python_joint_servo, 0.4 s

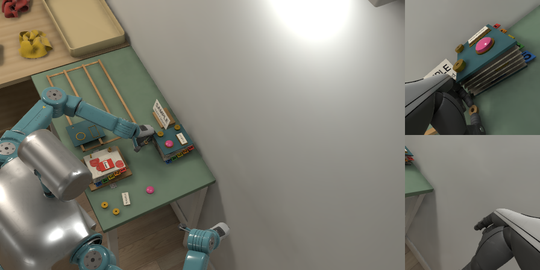R joints 120 93 -88 125 -103 75 -142, 467 -413 175, 0 0 -100, 100 -9 0, 72, tips 15 -12 123, 16 106 124, 6 44 74. L joints 94 32 -94 95 44 -68 74, 627 127 -4, 0 0 -100, -100 0 0, 6, tips 18 -31 106, 18 -61 107, 6 -43 74. Torso joints 173. Base. Camera -103 -664 1665, 47 33 -82, 70 -70 12
right.servo_j([2.099, 1.629, -1.530, 2.190, -1.797, 1.312, -2.472])
right.gripper.move(0.072)
right.move_thumb(0.015, -0.012, 0.123)
right.move_index(0.016, 0.106, 0.124)
right.move_middle(0.006, 0.044, 0.074)
left.servo_j([1.643, 0.561, -1.637, 1.663, 0.768, -1.183, 1.297])
left.gripper.move(0.006)
left.move_thumb(0.018, -0.031, 0.106)
left.move_index(0.018, -0.061, 0.107)
left.move_middle(0.006, -0.043, 0.074)
torso.move(0.173)
base.move(0.000, 0.000, 0.000)

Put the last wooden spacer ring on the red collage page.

right.gripper.move(0.071)
left.servo_j([1.643, 0.562, -1.638, 1.666, 0.771, -1.186, 1.295])
left.gripper.move(0.004)
left.move_thumb(0.018, -0.033, 0.106)
left.move_index(0.018, -0.059, 0.107)
left.move_middle(0.006, -0.044, 0.070)
